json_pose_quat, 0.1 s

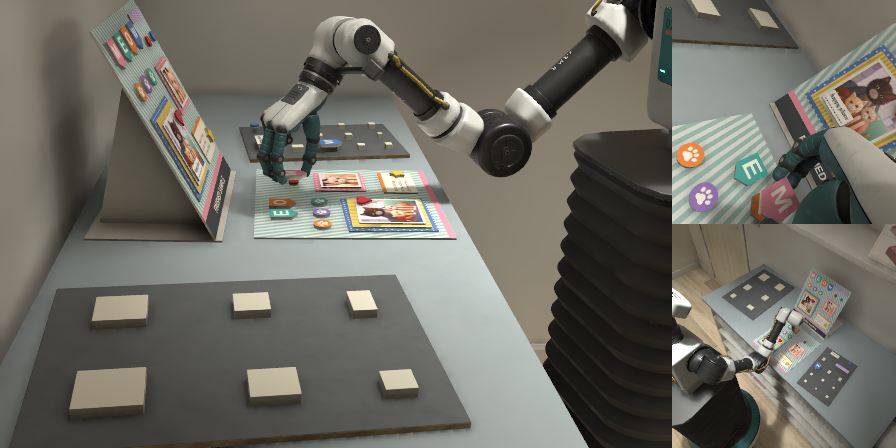R 611 -202 63, 0 0 -100, 90 43 0, 35, tips 16 22 124, 24 72 125, 6 73 125, -10 42 56, -22 42 51. Base. Camera 876 1026 506, -25 -89 -39, -97 25 4
{"arm": {"position": [0.611, -0.202, 0.063], "rotation": [0.003, -0.535, -0.845, 0.000], "gripper": 0.035, "thumb": [0.016, 0.022, 0.124], "index": [0.024, 0.072, 0.125], "middle": [0.006, 0.073, 0.125], "ring": [-0.010, 0.042, 0.056], "little": [-0.022, 0.042, 0.051]}, "base": [0.000, 0.000, 0.000]}

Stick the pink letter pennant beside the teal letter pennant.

{"arm": {"position": [0.629, -0.154, 0.063], "rotation": [0.002, -0.541, -0.841, 0.000], "gripper": 0.020, "thumb": [0.016, 0.031, 0.123], "index": [0.024, 0.070, 0.124], "middle": [0.006, 0.068, 0.124], "ring": [-0.011, 0.042, 0.057]}}
